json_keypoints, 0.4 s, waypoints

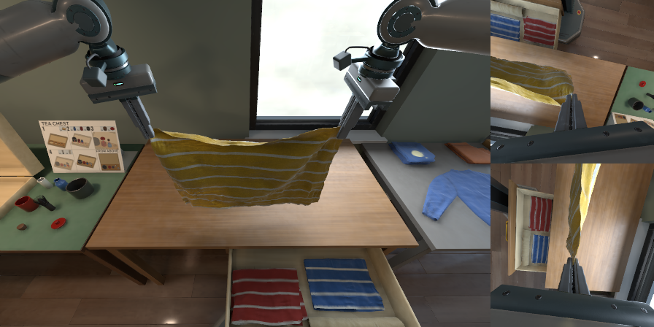R 557 -267 1275, 11 0 -99, 99 0 11, 2. L 555 269 1276, 10 1 -99, -35 94 -3, 2. Base. Head 0 45. Camera 137 0 1578, 70 0 -71, 0 -100 0
{"right": {"points": [543.9, -266.7, 1394.6, 545.7, -267.3, 1274.1, 567.6, -267.2, 1276.4]}, "left": {"points": [542.8, 268.5, 1395.8, 551.1, 279.5, 1276.1, 558.8, 258.9, 1276.8]}, "base": [0.0, 0.0, 0.000], "head": [0.001, 0.787]}

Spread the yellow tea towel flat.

{"right": {"points": [543.8, -266.7, 1394.7, 546.6, -267.2, 1274.3, 566.5, -267.2, 1276.5]}, "left": {"points": [542.4, 268.5, 1395.9, 550.2, 281.0, 1276.2, 558.9, 257.4, 1276.9]}, "head": [0.001, 0.784]}
